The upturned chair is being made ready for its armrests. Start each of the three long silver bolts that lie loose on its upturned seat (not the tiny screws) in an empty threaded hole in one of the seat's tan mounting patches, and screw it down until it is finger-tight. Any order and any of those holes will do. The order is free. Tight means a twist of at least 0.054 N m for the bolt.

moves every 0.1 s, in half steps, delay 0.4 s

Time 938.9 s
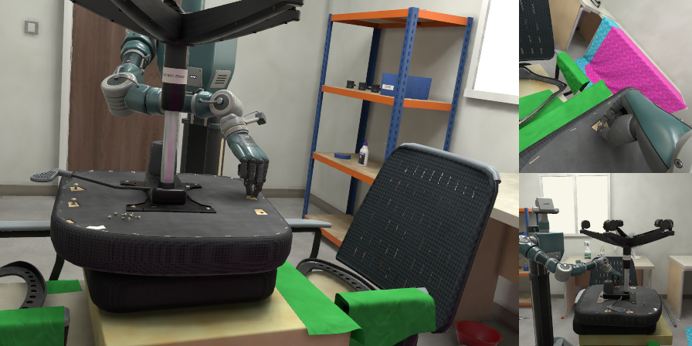C512 R504579565504600496564494424000t516538624i520556626m506543571r490540564l479539557e409535619

Rm500500497l500500498
Rt507517494i501494497m500500497r500501497l500501498
Rm500500497l500501498
Rm500501498
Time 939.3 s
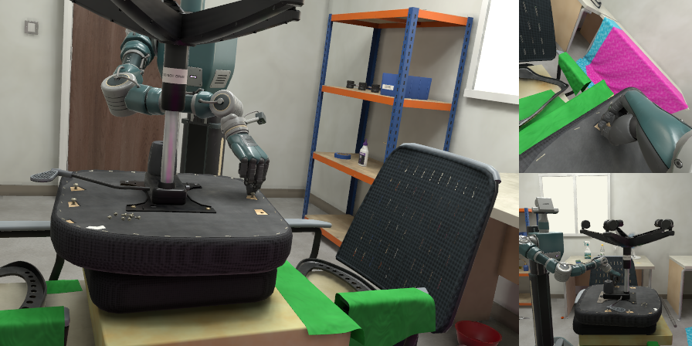C512 R505579567504600497565495424000t510540623i518544621m506543568r490540560l479540555e409535619

Rr500501499l500501499
Rm500501499l500501499
Rr499501499
R493496495t508517494r499501499
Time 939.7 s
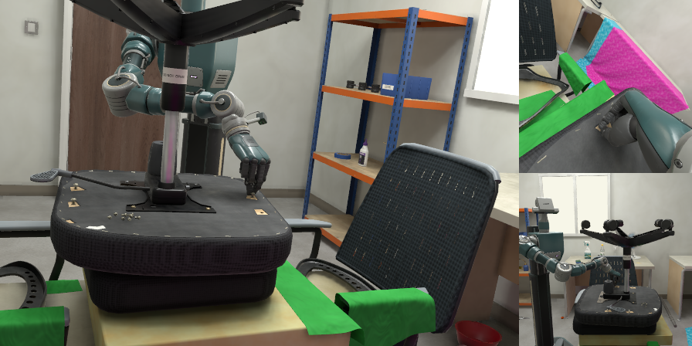C512 R505579567504600497565495424000t509540623i518543621m506544564r490541557l478541552e410535619

R497496503t508516495i501495498r499502499
R500492506
R501486507r500501500
R503480503t507514495
R502478501t507512496i500495497e499484491
R497482497t507512496i500494497
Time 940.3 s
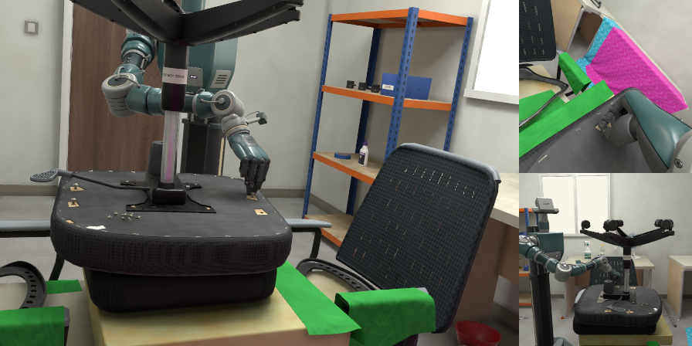C512 R505578567504600496564495424000t509542623i519544622m506545563r489543556l478542551e409535619

R493488495i501493497
Ri501493497
R496498498t508512496
hold
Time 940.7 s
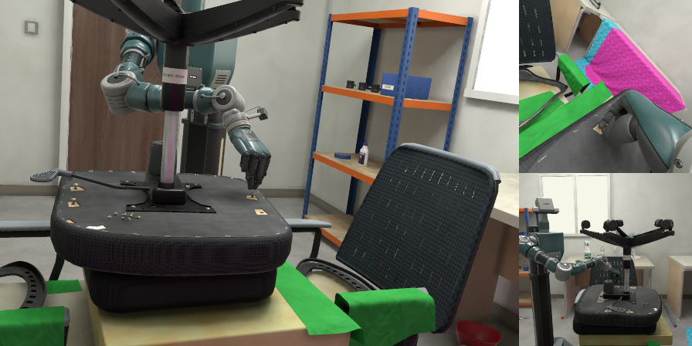C512 R505575567504600496565494424000t508543622i518545622m506545563r490543556l478542551e409533618

R499498502t508509497i501497498m500501499r500501499l500500499
Rt507504498i501501500m500501500r500500501l500500501
Rt506493501i499512503m500499505r500499502l501499504
R501500503t505483501i498522503m500499508r500498505l501497508
Rt505482502i499523503m500500508r500497508l501498504
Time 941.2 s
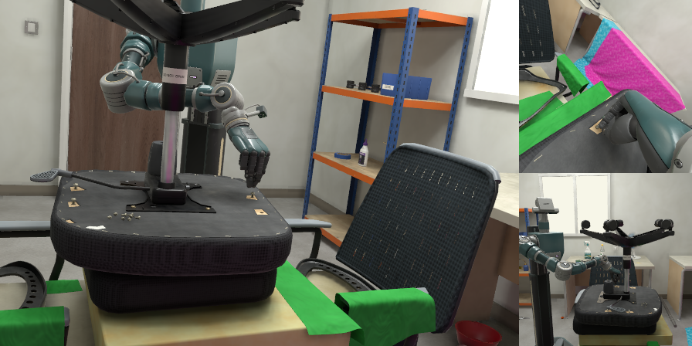C512 R504574566504600496564495424000t508543623i518545622m506545563r490543556l478542551e409533617

Ri499515501
Ri499506500m500500502r500499505l500500502
Rt500499500m500499503l500500502
Ri499499500
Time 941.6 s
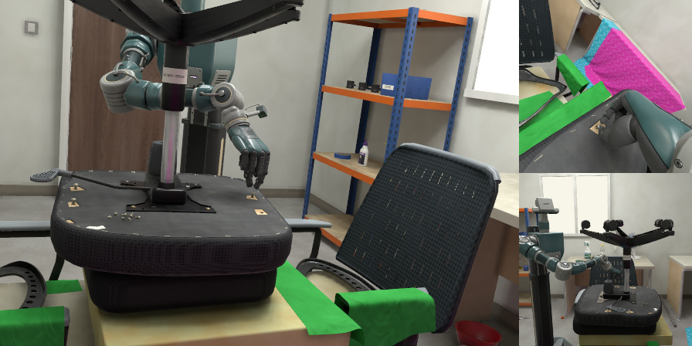C512 R505574567504600496564495424010t514529624i517564626m506544570r490541561l478539557e409533618

Rl501500502
Rt501501500
hold
hold
hold
